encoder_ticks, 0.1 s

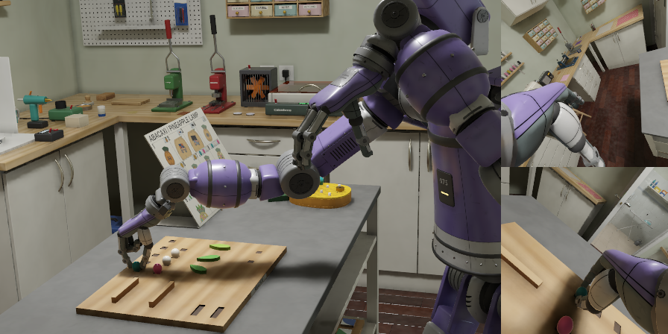R joints 54 22 0 52 3 -60 22, 614 -425 894, 0 0 -100, 84 -54 0, 7, tips 15 32 124, 16 62 125, 7 44 69, -10 40 60. L joints 90 52 -33 119 70 -114 48, 427 234 1281, 0 0 -100, -100 0 0, 96, tips 15 12 123, 21 -106 124, 4 -106 125, -13 -107 122. Torso joints 517. Base. Camera 954 1235 1569, -35 -90 -26, -93 37 -4
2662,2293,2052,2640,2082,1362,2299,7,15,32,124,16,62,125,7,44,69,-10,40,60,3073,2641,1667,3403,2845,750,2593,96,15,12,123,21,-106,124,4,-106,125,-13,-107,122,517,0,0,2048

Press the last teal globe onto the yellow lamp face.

2662,2295,2053,2654,2084,1348,2298,0,16,44,120,17,50,121,7,44,66,-10,41,58,3073,2642,1667,3403,2845,750,2593,96,15,12,123,21,-106,124,4,-106,125,-13,-107,122,517,0,0,2048
